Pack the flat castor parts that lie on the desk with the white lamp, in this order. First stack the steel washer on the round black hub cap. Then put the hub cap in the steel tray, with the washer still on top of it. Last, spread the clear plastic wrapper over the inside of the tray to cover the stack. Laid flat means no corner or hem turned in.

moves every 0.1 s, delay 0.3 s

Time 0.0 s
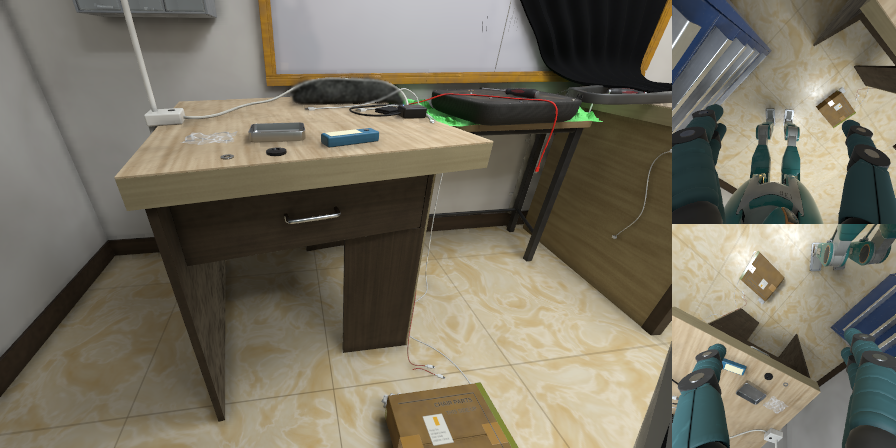C530 R520476335500600499440499420126t500425646i512574647m488574647e465429286 L428484293499600500561500579126t500575645i512426647m488426647e401442224

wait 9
R499500501t500501500i500499500m500499500
R496503507501498500500t500509500i500491500m500491500
R492506514501497500500t500512500i500488500m500488500
R489509521502495500500t500511499i500489499m500489499
R485511527503494499500t500508499i500490499m500490499
R482514533503492499500t500506500i500489500m500489500
R480515536503491500500t500506500i500488500m500488500
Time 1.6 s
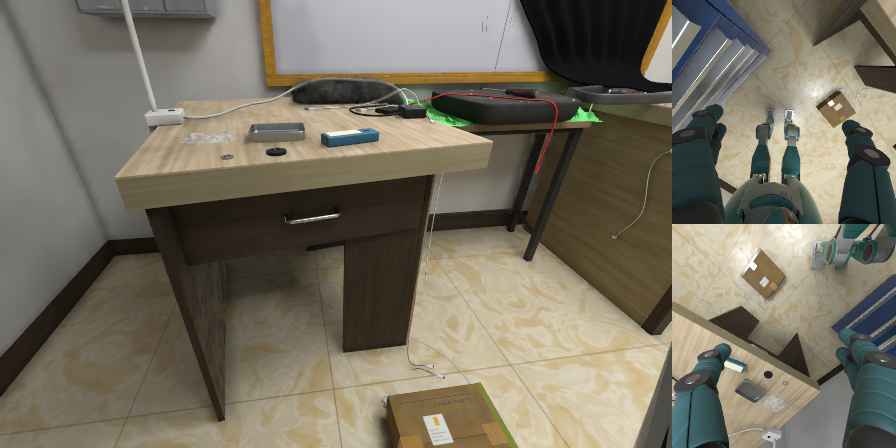C530 R518477338500600500441500419115t500433646i512565647m488565647e465431288 L428484293499600501561500579126t500575645i512426647m488426647e401442224

R479516539504491500500t500506500i500488499m500488499e500510514
R479516539505491500500t500507500i500488494m500488494
R478516539505491500500t500508500i500487489m500487489
R479516539504491499500t500509500i500487486m500487486
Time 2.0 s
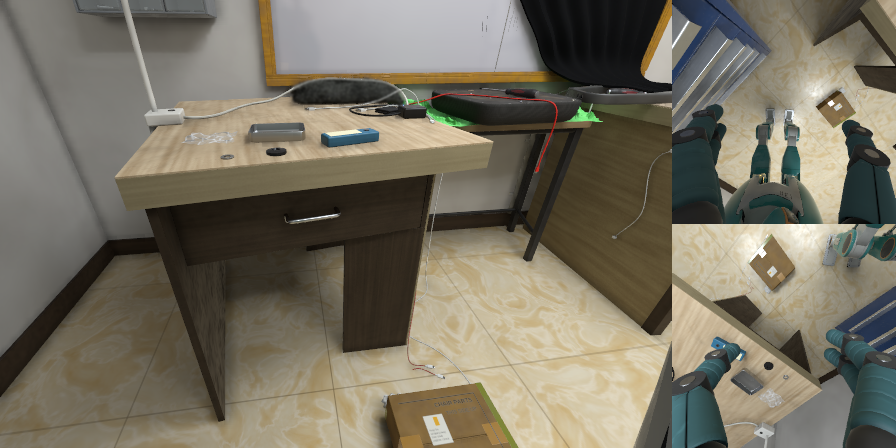C530 R511483352501600504451504413092t500443646i512552647m488552647e464436293 L428484293499600501561500579126t500575645i512426647m488426647e401442224

R479516539504491499500t500509496i500489490m500489490
R479516540504491500500t500509492i500490495m500490495
R478517540504491500500t500509488i500491498m500491498
R478517539505491500500t500512487i500494499m500494499
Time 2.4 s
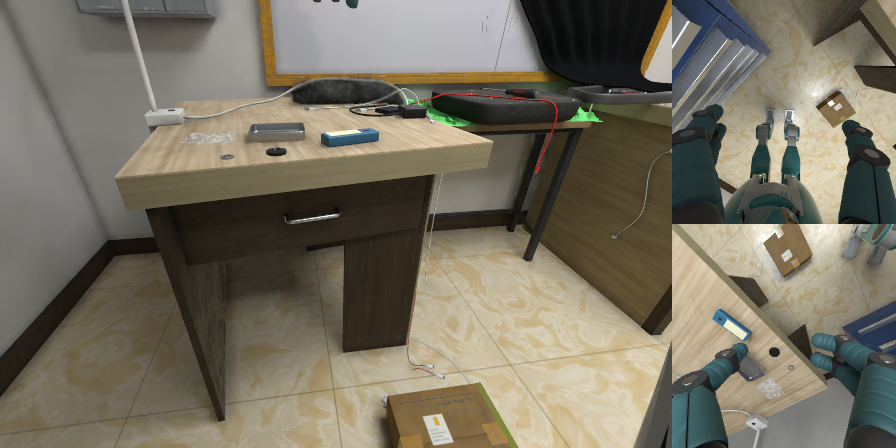C530 R502490369502600509463509407065t500452646i512534636m488534636e464442300 L428484293499600501561500579126t500575645i512426647m488426647e401442224

R479518539505490500500t500510492
R479519538504490500500t500508496e509510522
R480521537504491499500t500506499
R481522537505491499500t500505500
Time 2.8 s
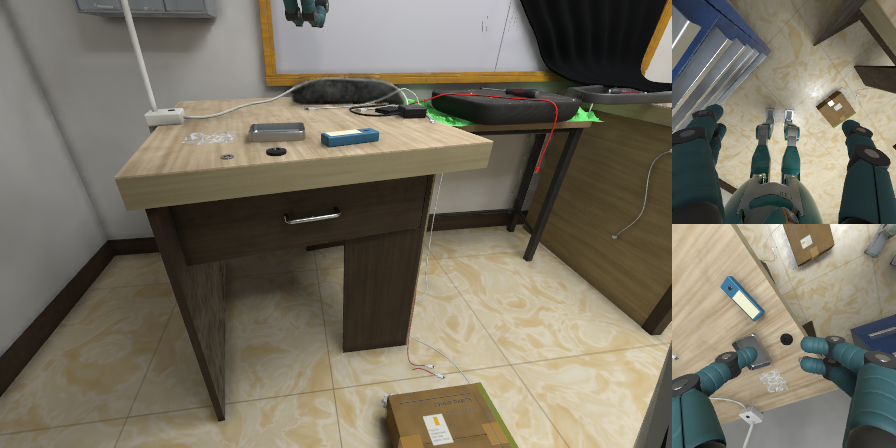C530 R493497386501599515476515404041t500465633i512523631m488523631e466448308 L428484293499600501561500579126t500575645i512426647m488426647e401442224

R481525536505491500500t500504500
R482527535504491500500
R483529533504491500500
R483531531504490500500
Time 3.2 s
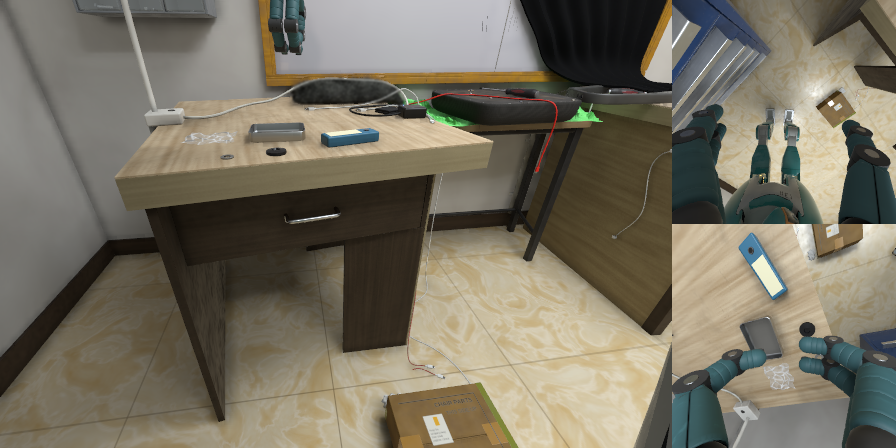C530 R484506402500598520491520402031t500474629i512522630m488522630e470454318 L428484292499600501561500579126t500575645i512426647m488426647e401442224

R485532529505491500500
R487532525504492500500
R489529520504493499500
R492524517503494500500
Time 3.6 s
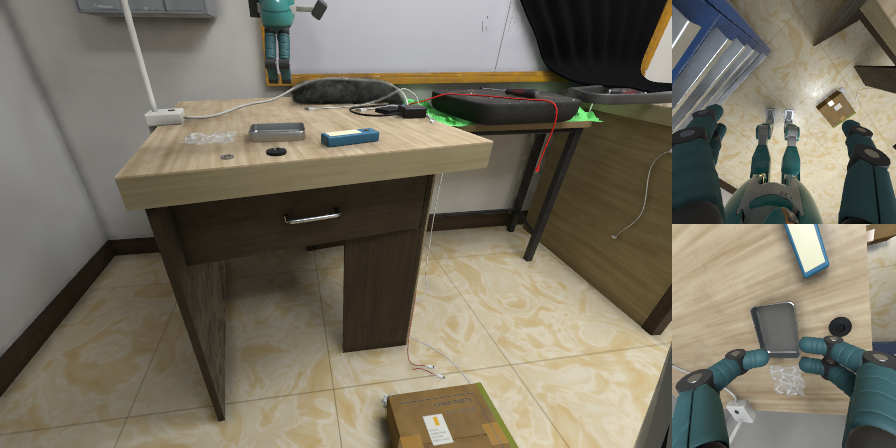C530 R476518417497597525505525403028t500477629i512522630m488522630e477462328 L428484292499600501561500579126t500575645i512426647m488426647e401442224

R494519512502495500500
R496514508502496500500
R497508504
R499503502
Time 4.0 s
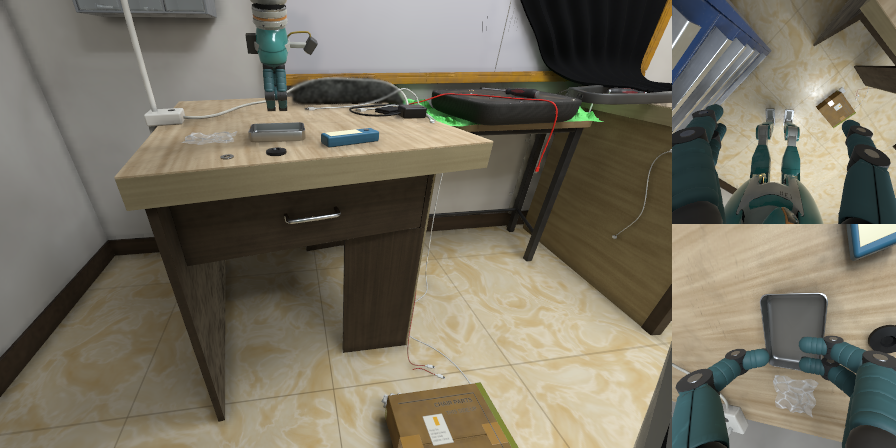C530 R471531426495596529515529406028t500477629i512522630m488522630e486470336 L428484292499600501561500579126t500575645i512426647m488426647e401442224

hold
R500500501
hold
hold
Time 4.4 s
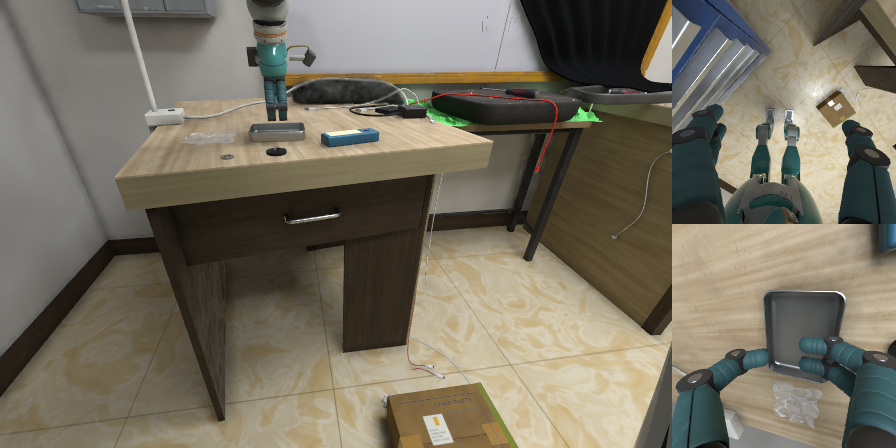C530 R470535428494595530518531407028t500477629i512522630m488522630e489473338 L428484293499600501561500579126t500575645i512426647m488426647e401442224

R500506502501500500500t500503500i500496500m500496500
R500512504t500504500i500495500m500495500
R500517504501501500500i500495500m500495500
R500519503502501501500t500503500i500496500m500496500
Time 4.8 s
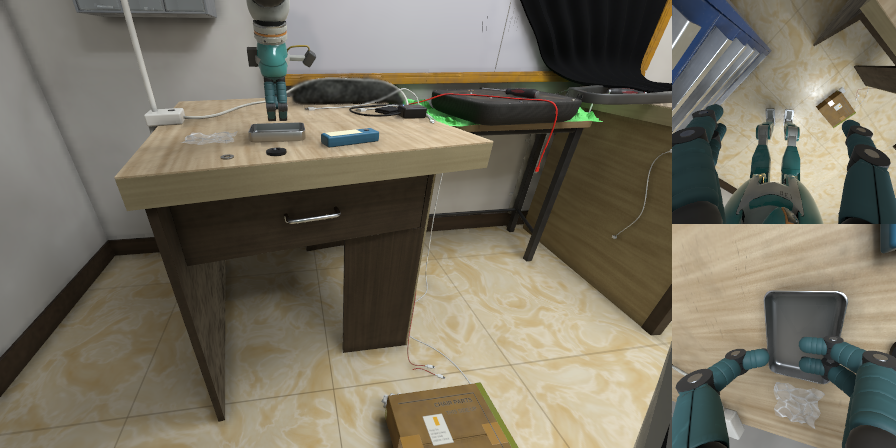C530 R470535429494595531518531407028t500477629i512522630m488522630e489473338 L428484293499600500561500579126t500575645i512426647m488426647e401442224

R500516502t500503500
R500512501t500500499
R500506500t500502498i500497499m500497499
Rt500504498i500496499m500497499
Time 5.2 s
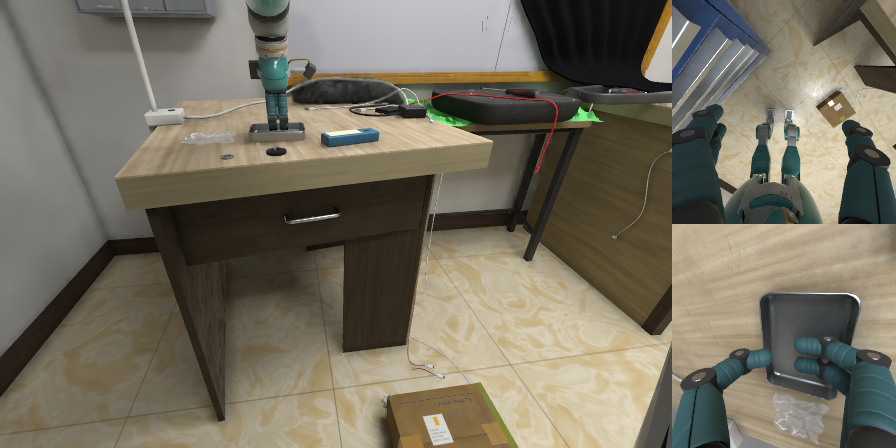C530 R470542430494594533517533407019t500481630i512517630m488517630e491477339 L428484293499600500561500579126t500575645i512426647m488426647e401442224

Rt500501501i500501501m500502501
Ri500503501
Ri500504501m500505502
R501502498i500503501m500505502
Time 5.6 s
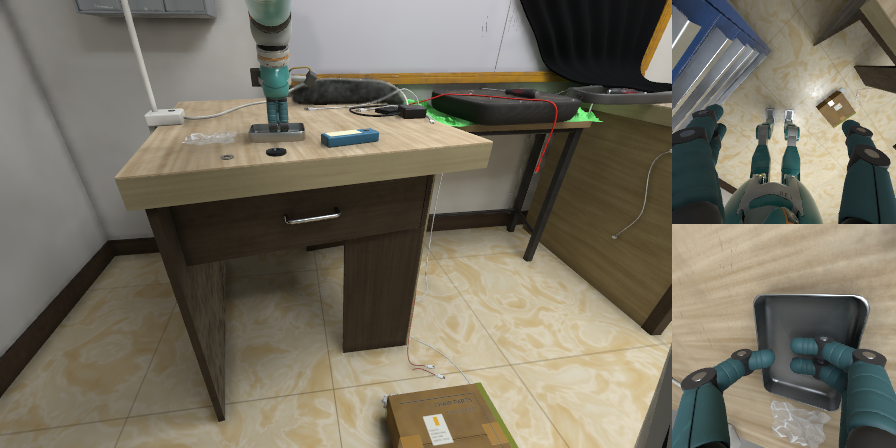C530 R470544431494594533517533407013t500483628i512513630m488513629e493478340 L428484293499600501561500579126t500575645i512426647m488426647e401442224

R502501496i500503501
R502501493
R504501490i500501500
R506501486m500501500
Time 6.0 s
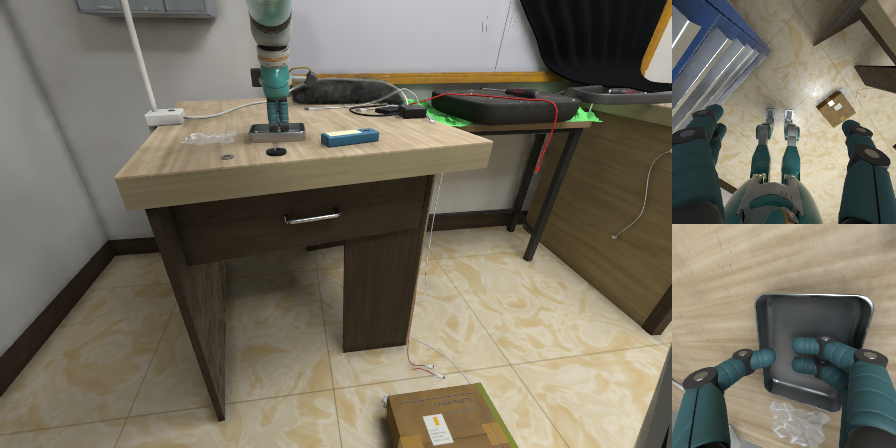C530 R470544430494594532517533407015t500483630i512516631m488516631e492478340 L428484293499600500561500579126t500575645i512426647m488426647e401442224

R507501484
R506501485
R506501487i500499500
R504501491m500500499
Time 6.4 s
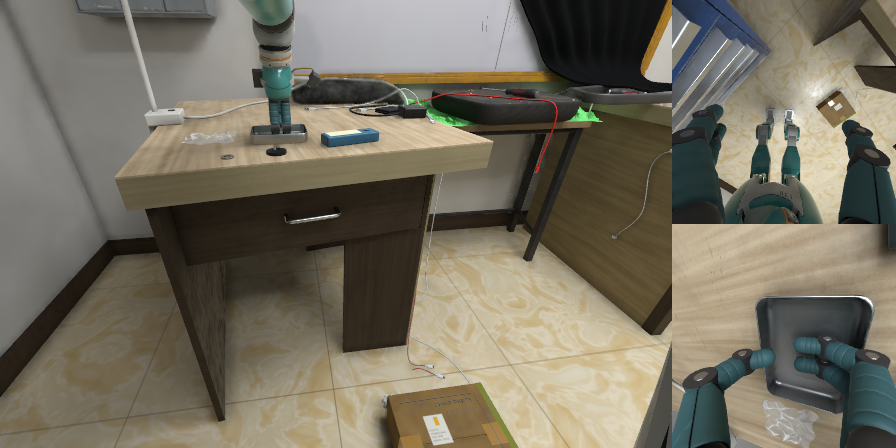C530 R472544426493594533517533407017t500483630i512517631m488518631e485478334 L428484293499600500561500579126t500575645i512426647m488426647e401442224

R502500495m500499499
R501498498
R500494499
R499485500m500499500
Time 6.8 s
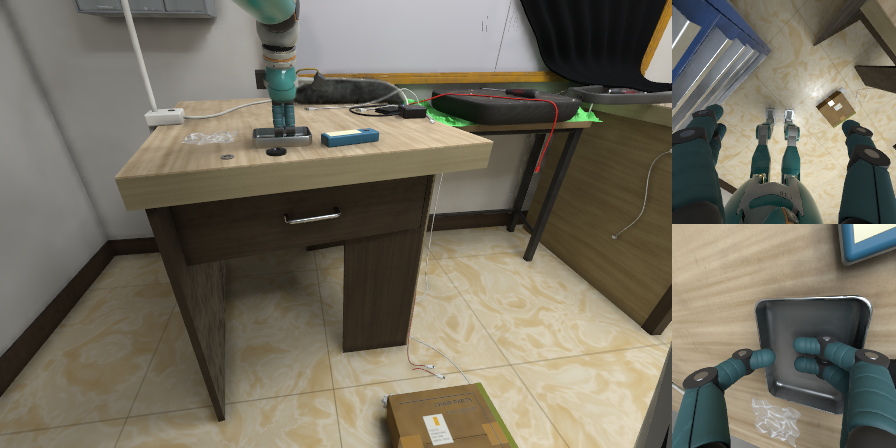C530 R474544421493594533517533407017t500483630i512517631m488517631e479477328 L428484293499600500561500579126t500575645i512426647m488426647e401442224

R498479498500499499500
R492480489497492497500
R485487478493483495500
R479493472491479495500
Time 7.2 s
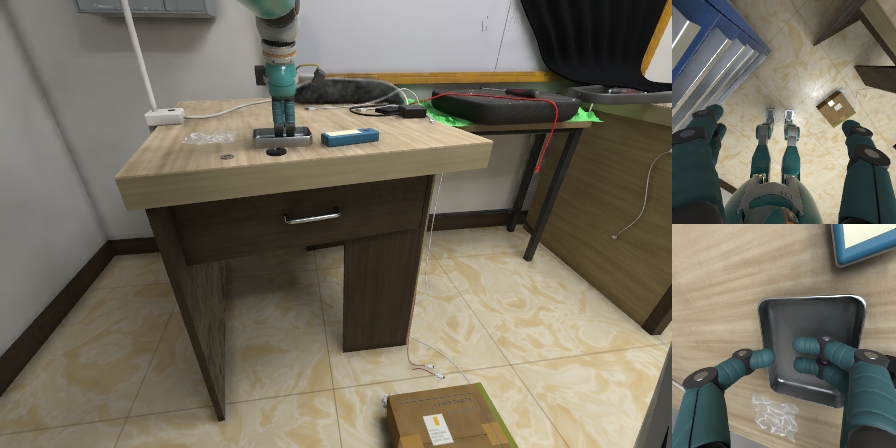C530 R474541420493594533517533407016t500483630i512516631m488517630e478475327 L428484293499600500561500579126t500575645i512426647m488426647e401442224

R478498469491478494500
R476500467491477494500e491492489
R477500468491477494500
R477501469491478495500
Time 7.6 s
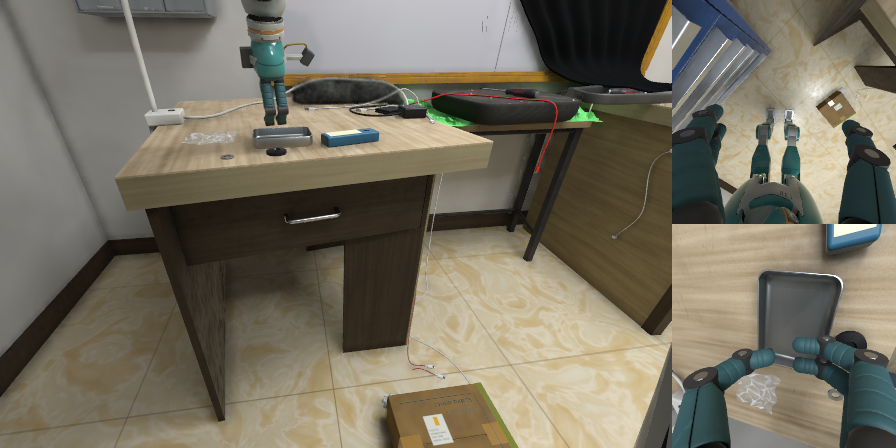C530 R469535412493597524537524411016t500483630i512516631m488516630e475471325 L428484293499600500561500579126t500575645i512426647m488426647e401442224

R479503471491480495500
R483504477493484496500
R488504484495488497500
R494503491497494498500
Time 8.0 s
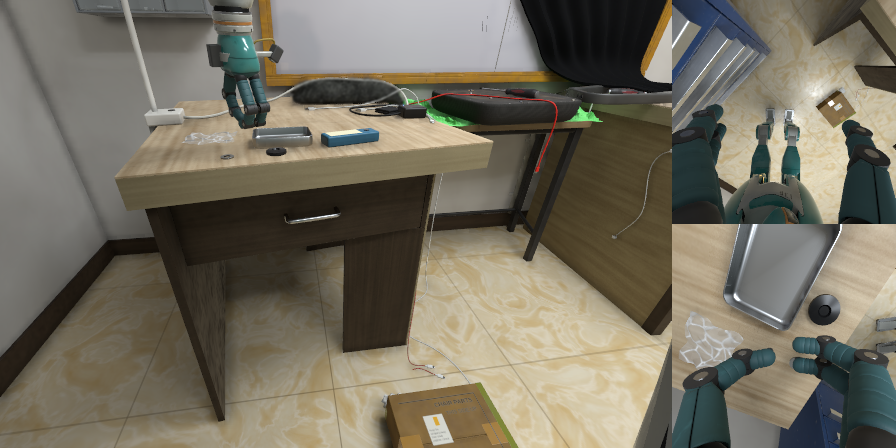C530 R459535398496600509567509426016t500483630i512516631m488516630e471468320 L428484293499600500561500579126t500575645i512426647m488426647e401442224

R497502496
hold
hold
hold
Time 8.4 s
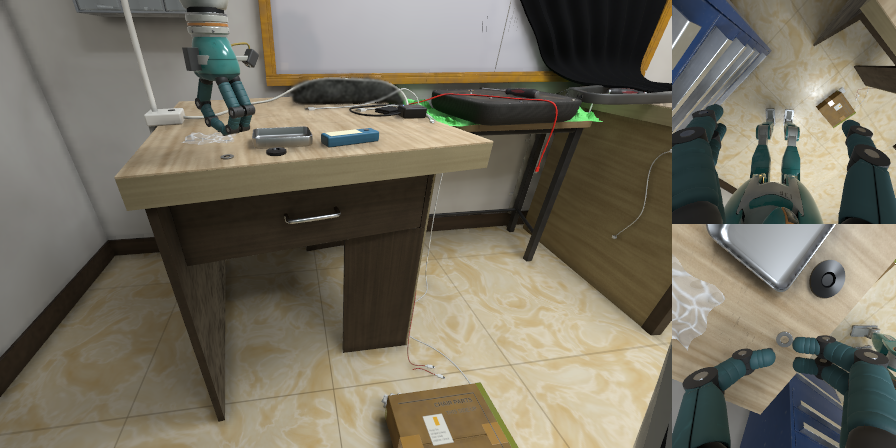C530 R453536390500600500579500439016t500483630i512516631m488516630e470469318 L428484293499600500561500579126t500575645i512426647m488426647e401442224

R500507500t500494500i500506500m500506500
R499515499
R499520499
R499521499
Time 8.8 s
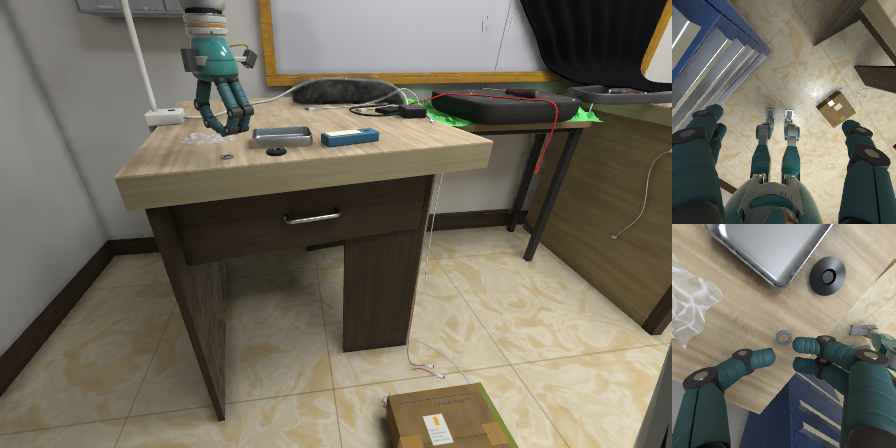C530 R453537390500600500579500439016t500483630i512516631m488516630e470469318 L428484293499600501561500579126t500575645i512426647m488426647e401442224

R500519500
R500513500
R500506500
R500502500
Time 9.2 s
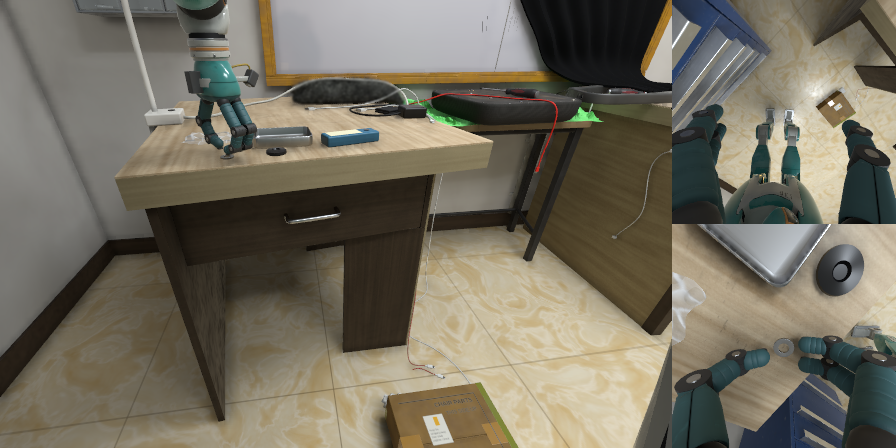C530 R453545390500600500579500439028t500477630i512522631m488522630e471474319 L428484293499600500561500579126t500575645i512426647m488426647e401442224

hold
hold
Rt500506500i500495500m500495500
hold
Rt500505500
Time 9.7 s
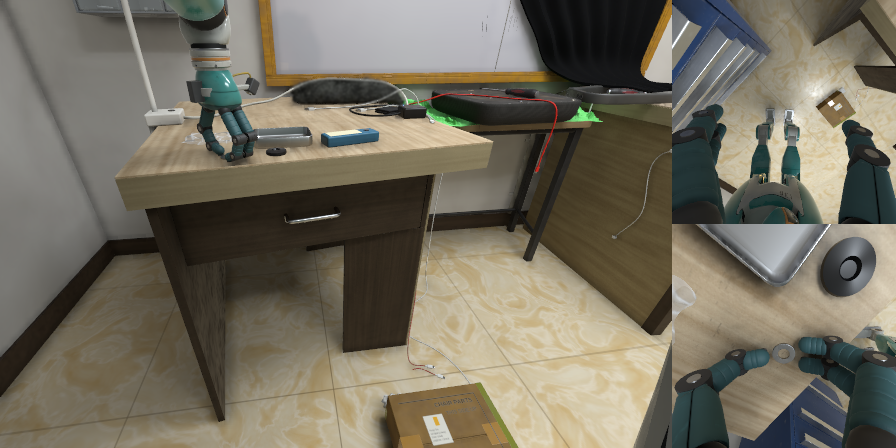C530 R453547390500600500579500439028t500477630i512522630m488522630e471475319 L428484293499600501561500579126t500575645i512426647m488426647e401442224

Rt500503500i500496500m500496500
Ri500496500m500496500
Rt500502500i500496500m500496500
Rt500498500i500496500m500501500
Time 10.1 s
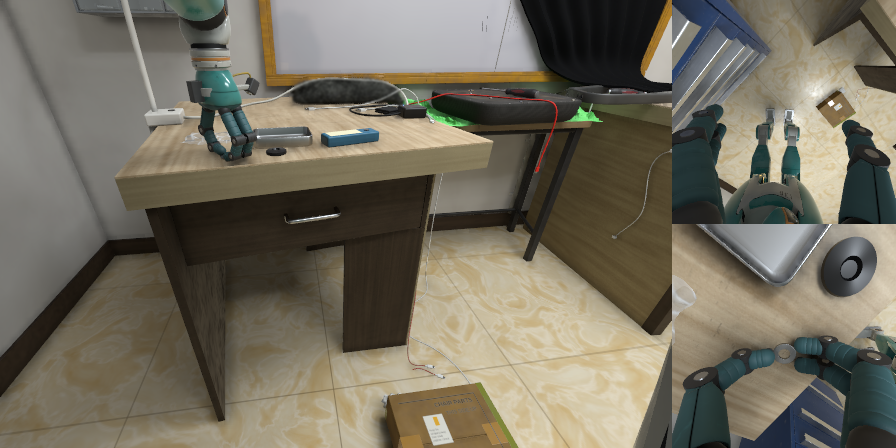C530 R453547390500600500579500439018t500482629i512517630m488517630e471475319 L428484293499600500561500579126t500575645i512426647m488426647e401442224

Rt500500499i500499500m500499500
Rt500502498i500499499m500498499
hold
Rt500503499i500499499m500497499
hold
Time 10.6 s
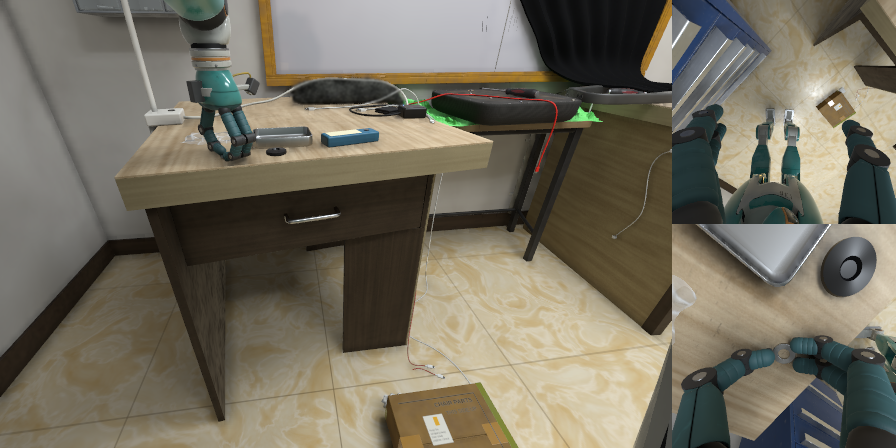C530 R453547390500600500579500439015t500482629i512514630m488516630e471475319 L428484293499600500561500579126t500575645i512426647m488426647e401442224

hold
R500495500
R500489500500499500500
R500481500500495500500
R502477501500490500500
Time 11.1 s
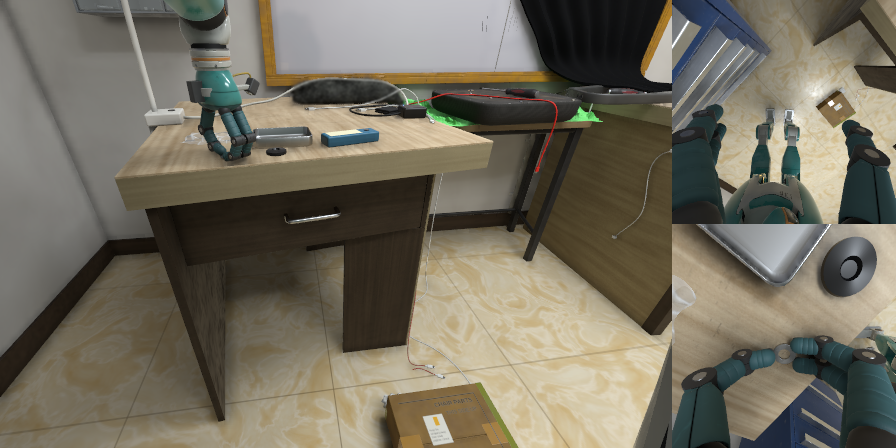C530 R453547390500600500579500439015t500483629i512514630m488516630e471475319 L428484293499600500561500579126t500575645i512426647m488426647e401442224

R506478502500485500500
R512482504500482500500
R517488505500481500500
R521494507500482500500
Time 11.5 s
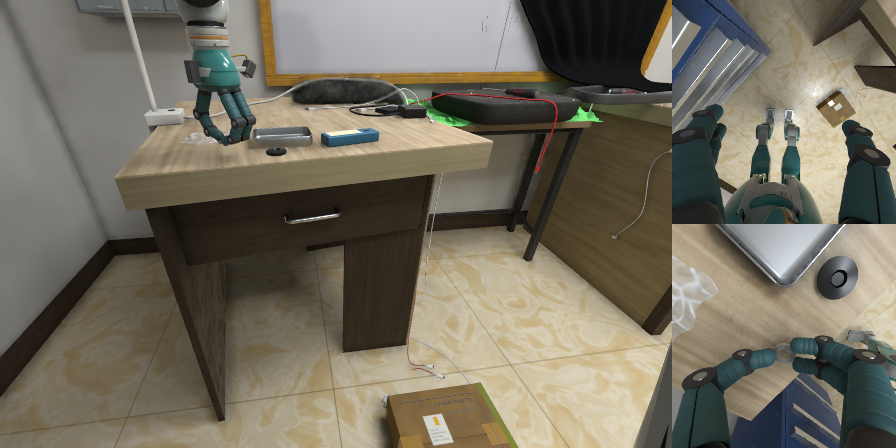C530 R454539390500600500585500447015t500483629i512514630m488516630e470472318 L428484292499600501561500579126t500575645i512426647m488426647e401442224

R522498508501482500500
R522500508501482500500
R522502507500481499500
R522504507500481499500
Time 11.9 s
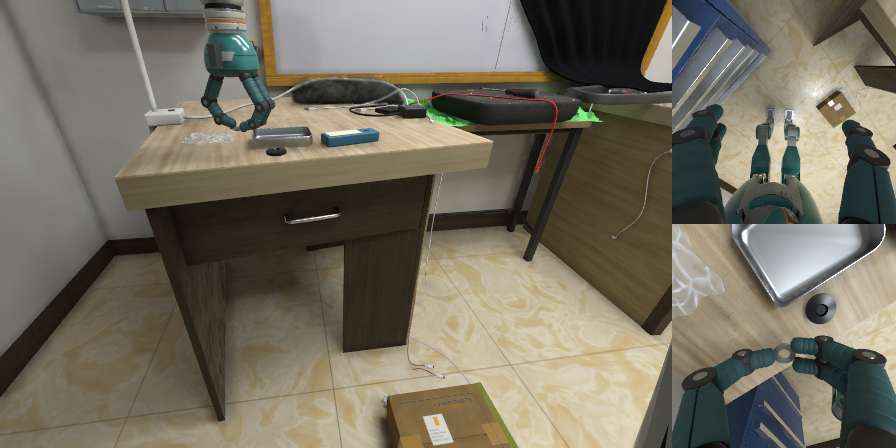C530 R461535392500600500596500473015t500483629i512514630m488516630e470468319 L428484293499600500561500579126t500575645i512426647m488426647e401442224

R520505506500484500500
R516505505500487500500
R510504503500492500500
hold
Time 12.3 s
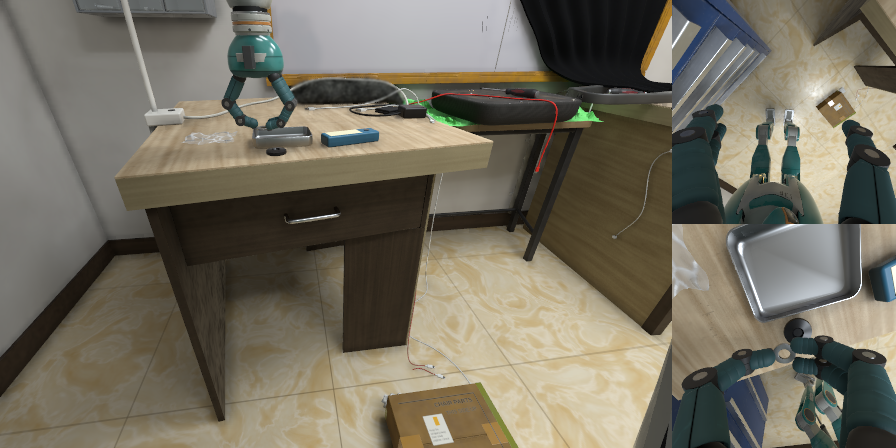C530 R470536395500600500600500500015t500483629i512514630m488516630e472469321 L428484293499600500561500579126t500575645i512426647m488426647e401442224

hold
R500500500
hold
hold
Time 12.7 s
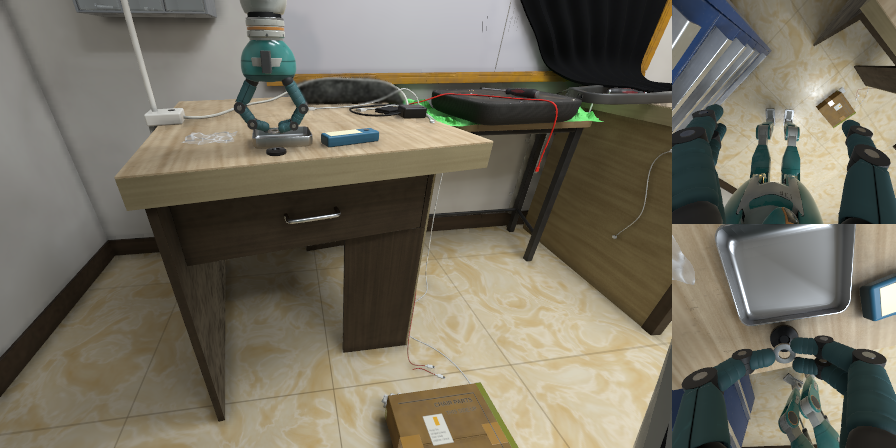C530 R474537396500600500600500509015t500483629i512514630m488516630e473470323 L428484293499600500561500579126t500575645i512426647m488426647e401442224

R500505500
R500511500
R500516500
R499517500
R499514500
R500509499
R501505499
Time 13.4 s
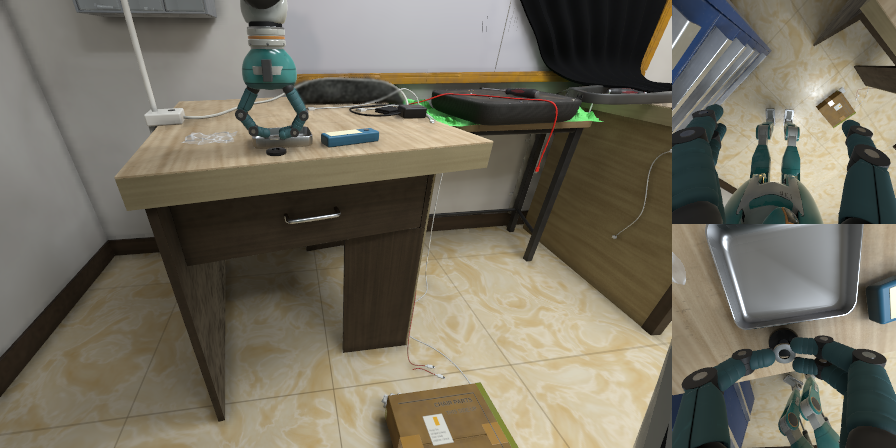C530 R474541396500600500600500509015t500483629i512514630m488516630e474472323 L428484293499600500561500579126t500575645i512426647m488426647e401442224

R500501500
hold
hold
Rm500498499
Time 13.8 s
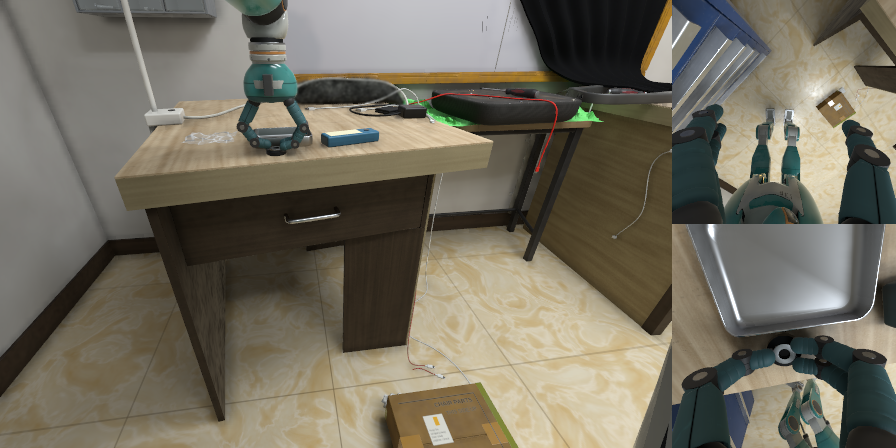C530 R474545396500600500600500509015t500483629i512515630m488516630e474474323 L428484292499600501561500579126t500575645i512426647m488426647e401442224

R500499500t500501500i500499500m500499500
Rt500499500i500501500m500501500
Rt500498500i500502500m500503500
Rt500496500i500504500m500504500
Rt500489500i500512500m500511500
Rt500488501i500513500m500512500
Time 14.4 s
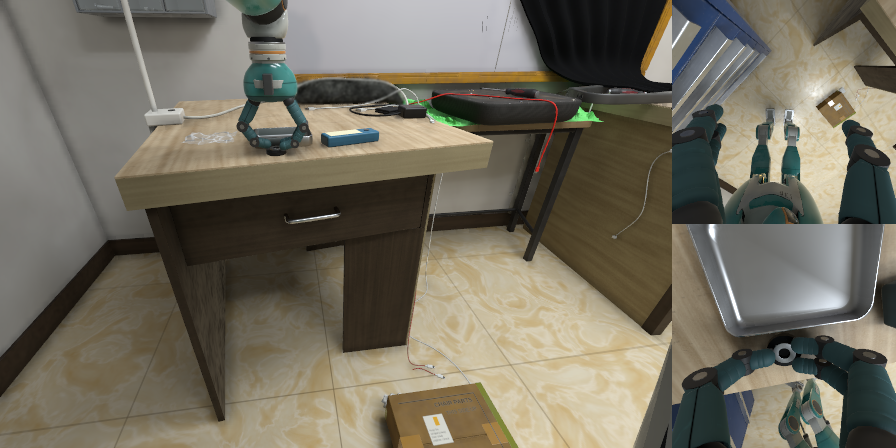C530 R474545396500600500600500509015t500483629i512515630m488515630e474474323 L428484293499600500561500579126t500575645i512426647m488426647e401442224

hold
R500500501
R500501501
R501503502m500501500
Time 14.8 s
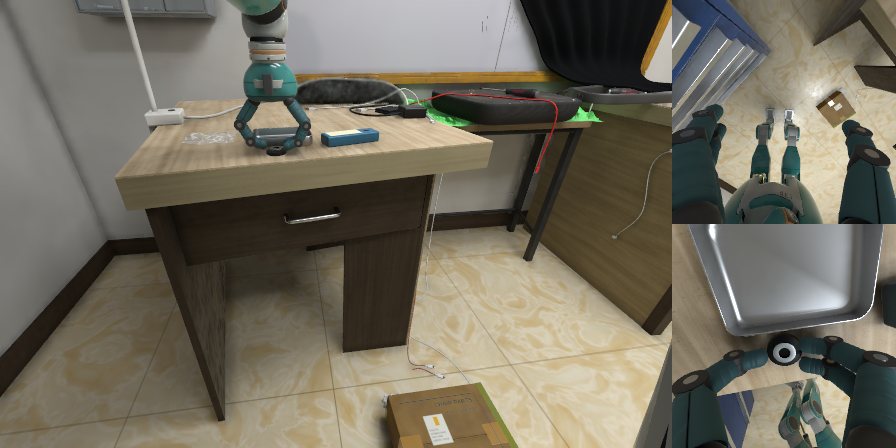C530 R474545396500600500600500509034t500473630i512525630m488525630e474474323 L428484293499600500561500579126t500575645i512426647m488426647e401442224

R501505501t500500499
R500506501
R499505500
hold
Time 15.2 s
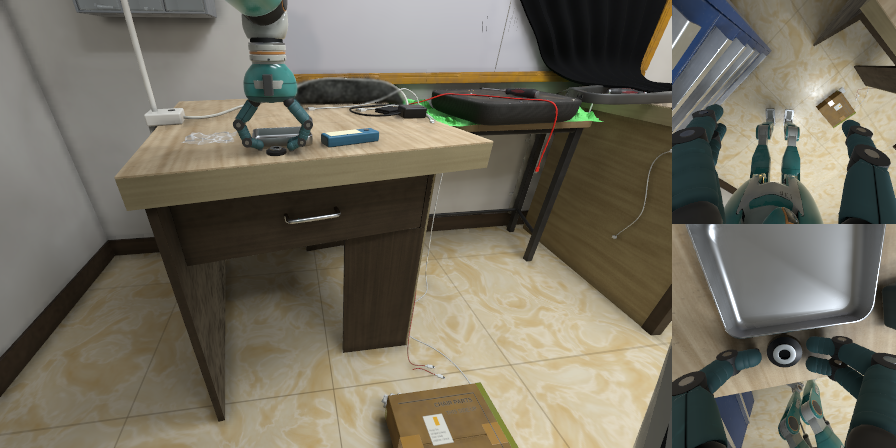C530 R474546397500600500600500509043t500469630i512529630m488530630e474475324 L428484293499600501561500579126t500575645i512426647m488426647e401442224

R500502500
hold
Ri500501501
Rt500505500i500497501m500497501
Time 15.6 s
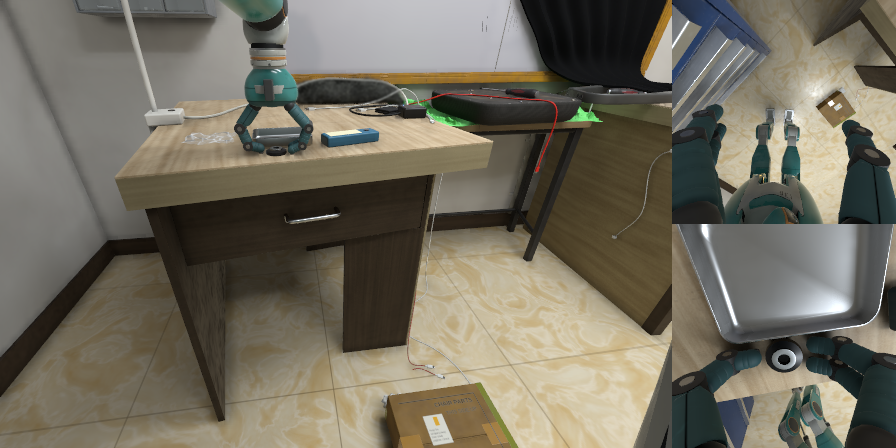C530 R474547397500600500600500509043t500469629i512529630m488530630e475476324 L428484293499600501561500579126t500575645i512426647m488426647e401442224

Rt500506501i500496501m500496501
Rt500505500i500495500
Rt500503500i500495500m500495500
Rt500502500i500495500m500495500
Rt500502500i500495500m500499500
Rt500497500i500495501m500501501
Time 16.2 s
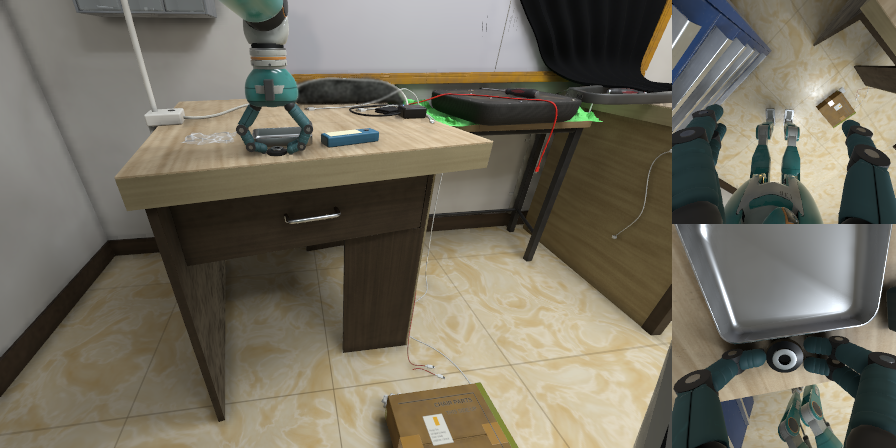C530 R474547397500600500600500509035t500474630i512526630m488527630e475476324 L428484293499600501561500579126t500575645i512426647m488426647e401442224

Ri500495501
Rt500501499i500500499m500499500
Ri500501500
Rt500504499i500501500m500497500
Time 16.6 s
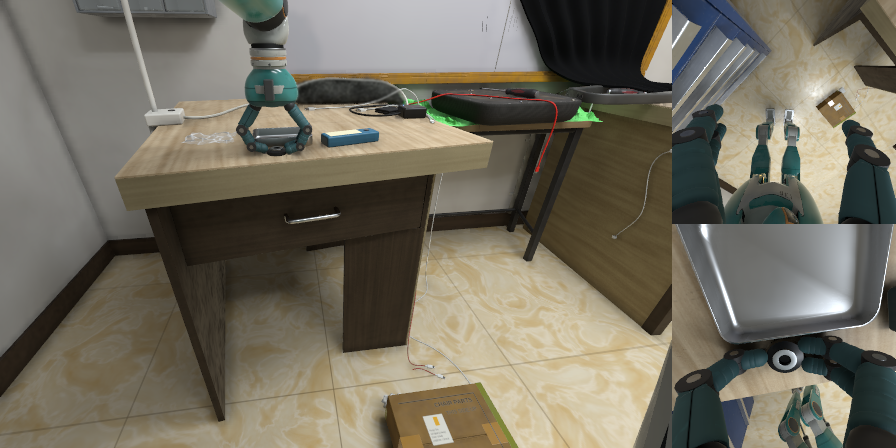C530 R474547397500600500600500509031t500475630i512521630m488525630e475476324 L428484293499600501561500579126t500575645i512426647m488426647e401442224

Rm500498500
Ri500499500
hold
hold
R500498500
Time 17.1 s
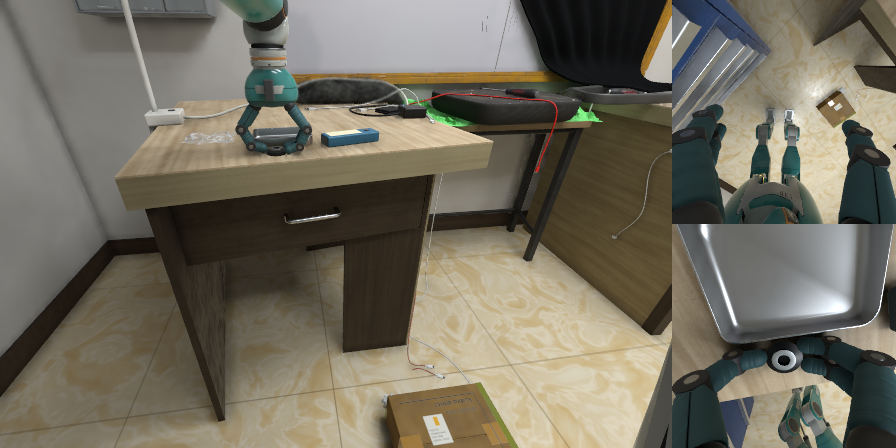C530 R474547397500600500600500509031t500474629i512521630m488524630e475476324 L428484293499600501561500579126t500575645i512426647m488426647e401442224

R500494500
R500488501
R500484502500499500500
R500483507
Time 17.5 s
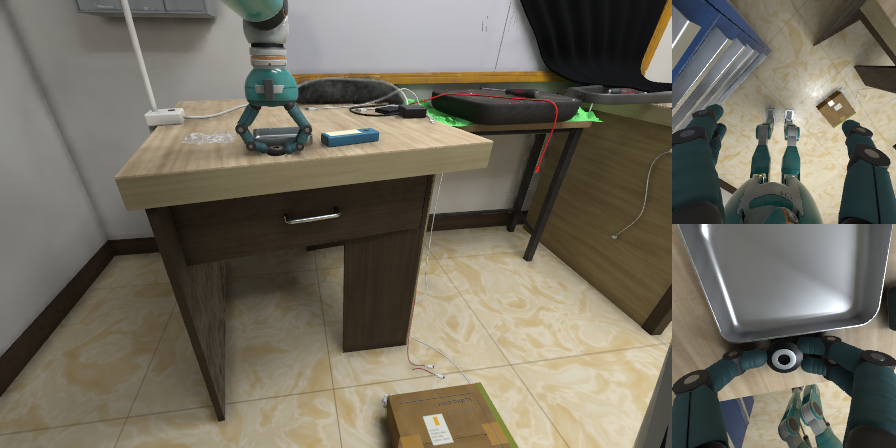C530 R474547397500600500600500509031t500475629i512521631m488524630e475475324 L428484293499600500561500579126t500575645i512426647m488426647e401442224

R501486511500498500500
R501491516501497500500
R500496520501496500500
R500499523500496500500
